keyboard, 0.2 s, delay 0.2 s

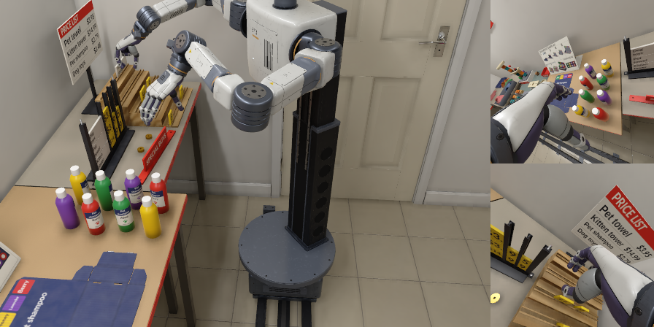R -494 792 1702, -4 100 3, -99 -4 11, 35, tips 15 22 124, 24 72 125, 7 72 125, -10 40 66, -21 38 59. L -266 707 1180, 0 100 0, 86 0 52, 96, tips 15 12 123, 21 -106 124, 4 -106 125, -13 -107 122, -28 -104 102. Base. Camera 1855, -1 61 79, 100 2 0

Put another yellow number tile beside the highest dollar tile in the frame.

R> d14 f20 w40
